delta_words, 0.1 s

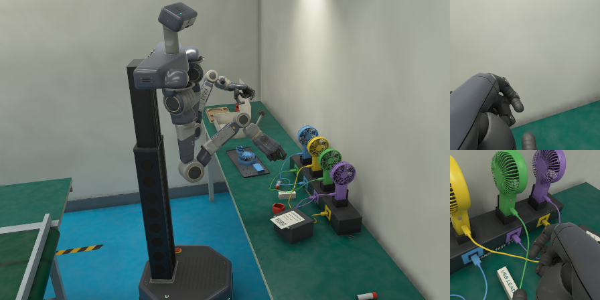R 199 849 1692, 30 90 31, 71 1 -71, 28, tips 16 18 107, 16 77 108, 6 44 74, -10 40 66, -22 39 60. L 96 746 2153, 43 88 -18, -88 36 -30, 17, tips 17 -25 106, 17 -70 108, 6 -44 74, -10 -41 66, -21 -39 60. Base. Camera 1051, -2 43 90, 100 4 0

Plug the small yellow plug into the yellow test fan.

R left 29 up 7 near 12 ccw 12 open 4t500496503i499504502m500500500r500500500l500500500 L right 0 close 1t500500500i500500500m500500500r500500499l500500500 B500500500
